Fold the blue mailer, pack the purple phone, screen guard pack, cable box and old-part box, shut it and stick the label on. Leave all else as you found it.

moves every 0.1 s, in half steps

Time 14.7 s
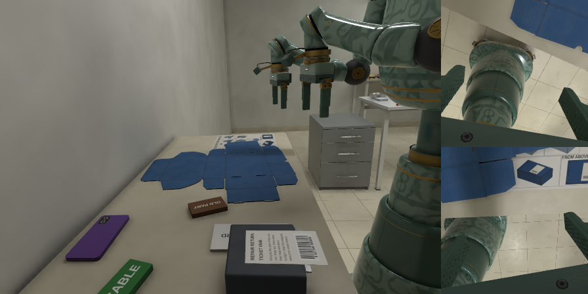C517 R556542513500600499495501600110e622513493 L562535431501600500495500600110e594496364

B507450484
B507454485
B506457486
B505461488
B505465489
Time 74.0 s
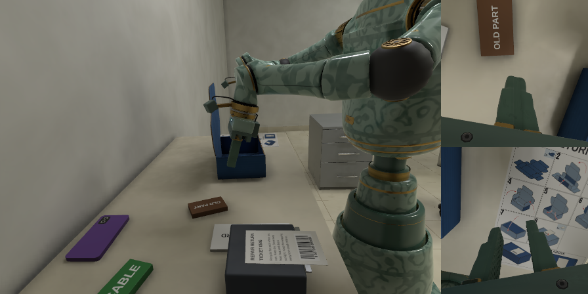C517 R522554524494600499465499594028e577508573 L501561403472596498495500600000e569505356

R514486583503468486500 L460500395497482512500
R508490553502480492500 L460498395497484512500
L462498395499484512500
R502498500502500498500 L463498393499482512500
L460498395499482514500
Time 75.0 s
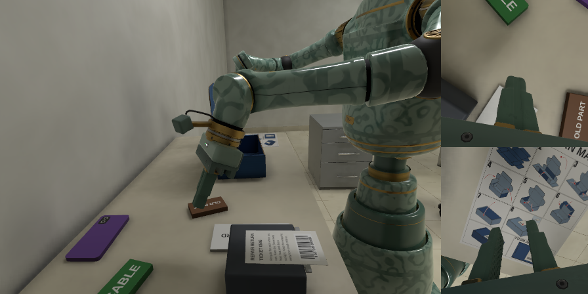C517 R523552533500600500454500589028e580505578 L484561359459591489473500596000e576503348

hold
hold
hold
hold
L502500502
hold
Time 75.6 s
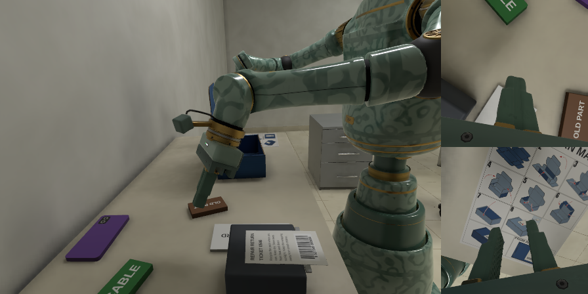C517 R523552533500600500455500589028e580505578 L484561359459591489473500596000e576503348

hold
hold
B501501499
B504503496
B508506492
B512509489
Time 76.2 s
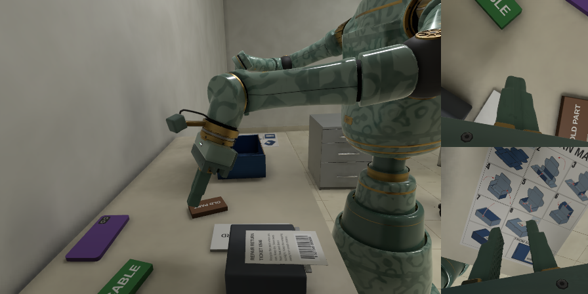C517 R522552534500600500456500590028e580505578 L480561360459591489475500597000e573503347

B516511485
B520513482
B522516480
B524517478
B525517477
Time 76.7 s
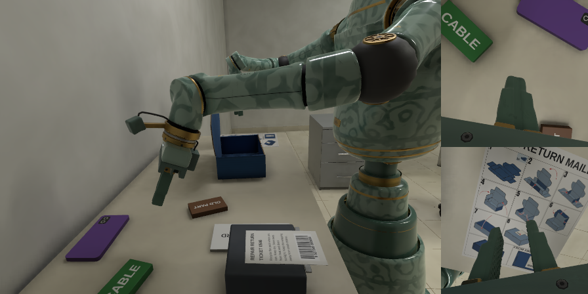C517 R516552535500600500463499593028e576505575 L461561365458591492482500598000e554503345

B525518477
B524517477
B522516479
B520515481
B517512484
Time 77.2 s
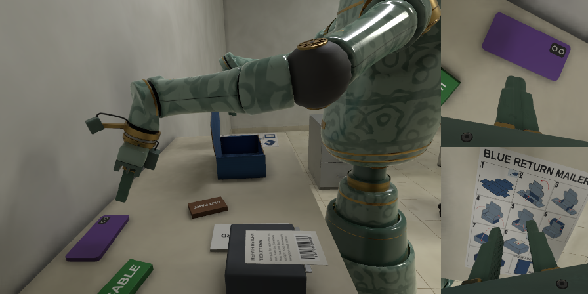C517 R510552536500600500469500595028e573505572 L443561371458591495489500599000e533503345

B513509488
B509507492
B505504495
hold
hold
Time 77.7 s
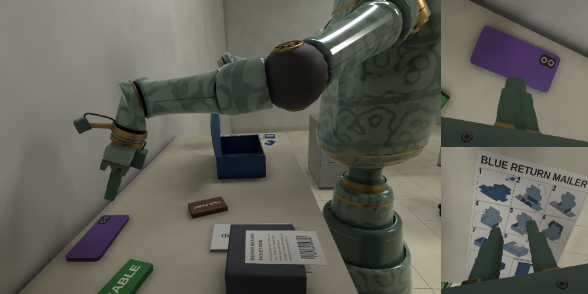C517 R508552537500600500472500596028e572505571 L436561373458591496492500600000e525503345

hold
hold
L498506500
L482534500
L465564500
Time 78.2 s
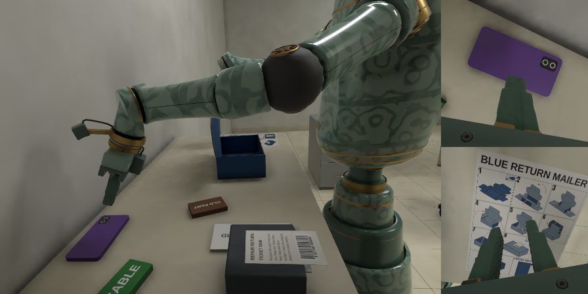C517 R508552537500600500472499596028e572505571 L434566373458591497492500600000e524504347

L457580500
L461576501
L477554501
L492530500
L498518500
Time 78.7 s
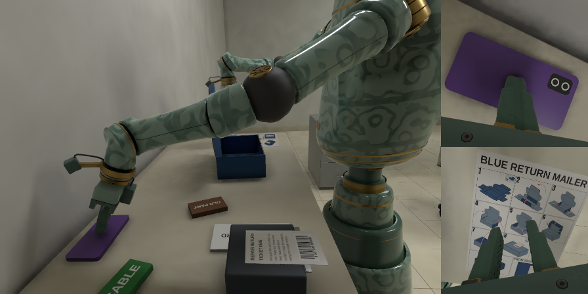C517 R508552537500600500472500596028e572505571 L427581373458591496491500600000e519511361

L500518500
hold
hold
hold
hold
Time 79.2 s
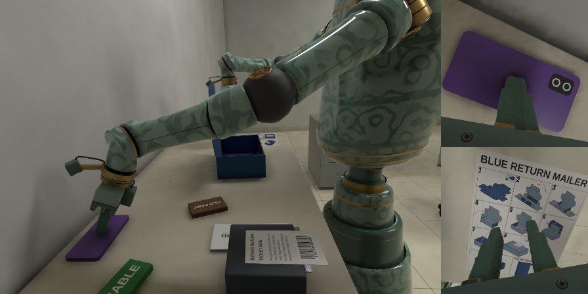C517 R508552537500600500472500596028e572505571 L427581373457590496491500600000e519511362

L512508501
L526508504
L542508505
L552508508
L555510508
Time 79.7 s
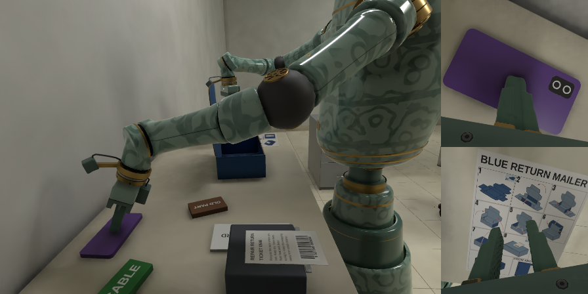C517 R508552537500600500472500596028e572505571 L434581375457590496491500600000e523512353

L555510508
L555510510
L555510510e522492466
L555510508
L552510508
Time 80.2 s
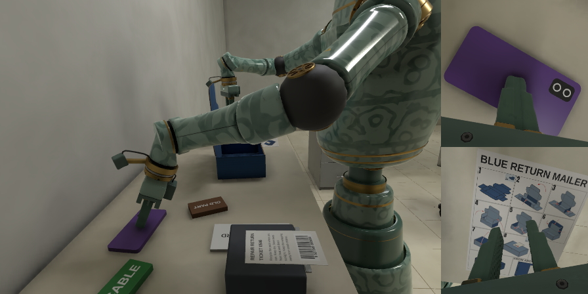C517 R508552537500600500472500596028e572505571 L449581378457590496491500600000e530511343

L534510506
L516510502
hold
hold
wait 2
L504494501499510496500
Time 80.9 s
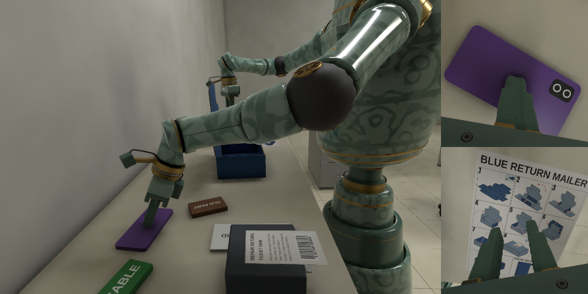C517 R508552537500600500472500596028e572505571 L452581378457590496491500600000e532511340

L504482501495520495510
L500478500493528494507
L502486502494534492508
L502490502494536492500
L500492502491536494510
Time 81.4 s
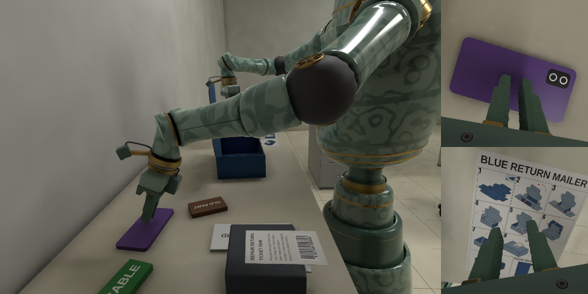C517 R508552537500600500472500596028e572505571 L452578379461592502515504599012e532508339

L500494500491536494500
L502494502494538492507
L502494502494538492500
L500496500491536494507
L500496500491536494500
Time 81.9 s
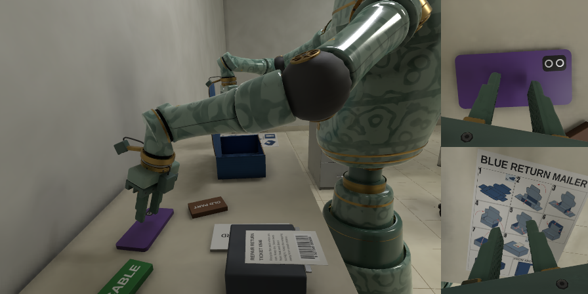C517 R508552537500600500472500596028e572505571 L452577379469595507551510586033e530507340

L502496500493536494507
L502496500493536494500
L502496500492536492508
L500494500492536492500
L500496500493536494507
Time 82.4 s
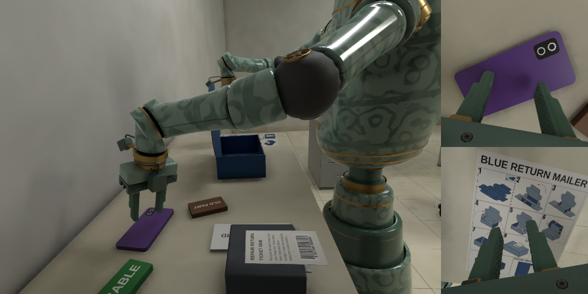C517 R508552537500600500472500596028e572505571 L452576379478597510577511563048e528506343

L500496498493536494500
L502496498491538494507
L502494500491538494500
L502494500491536494507
L500496500491536494500
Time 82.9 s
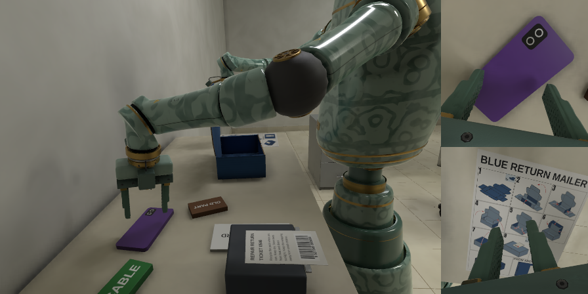C517 R508552537500600500472500596028e572505571 L452575379487599508594510532069e525506346

L500496500494536492507
L500496498494536492500
L500494498491536494507
L501494496491536494500
L502496498493536494508
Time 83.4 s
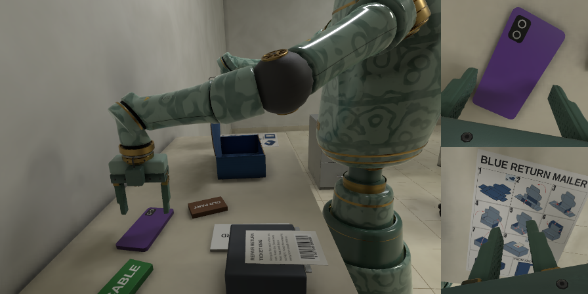C517 R508552537500600500472500596028e572505571 L452574378496600504600504497083e521506351

L500496498493536494500
L500494498491534494507
L500496500495520497500
L500498498498506500500
L502500498
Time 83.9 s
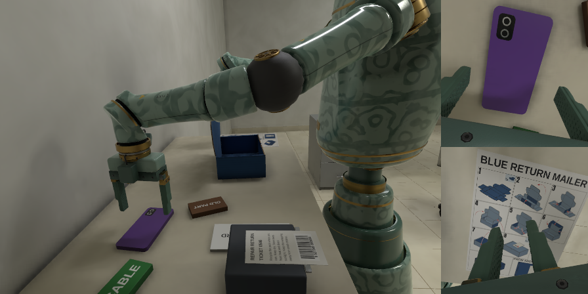C517 R508553537500600500472500596028e572505571 L452573378500600500597500474098e520505354

hold
hold
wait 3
L500498498
hold
hold
